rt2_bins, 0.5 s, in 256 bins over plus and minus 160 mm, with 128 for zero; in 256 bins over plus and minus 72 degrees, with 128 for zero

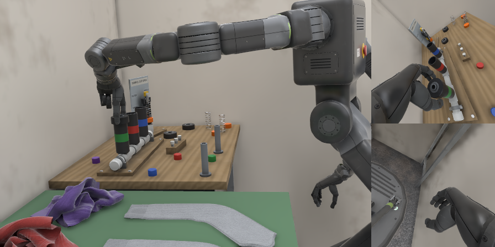R 60 -280 477, 0 0 -100, 100 0 0, 40, tips 15 20 124, 21 74 126, 4 75 125, -12 75 122, -28 77 109. L 528 407 959, 0 1 -100, -53 84 0, 58, tips 16 -9 125, 24 -82 125, 6 -82 125, -10 -42 58, -22 -41 52. Base. Camera -282 1353 1180, 51 -84 -20, -86 -51 -6

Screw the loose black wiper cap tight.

0 128 128 128 128 128 128 149 128 128 128 128 128 128 128 128 128 128 128 128 128 128 128 128 128 129 129 128 202 101 128 126 128 127 128 128 128 128 128 128 128 129 127 129 130 128 128 128
